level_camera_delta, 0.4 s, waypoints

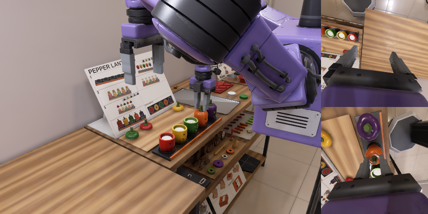R 162 440 959, 0 100 0, 78 0 -63, 30. L -43 188 611, 0 100 0, -62 0 -78, 94. Base. Camera 1341, -1 42 91, 100 2 0

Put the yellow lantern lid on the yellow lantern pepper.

R495475511500500500500 B500500500
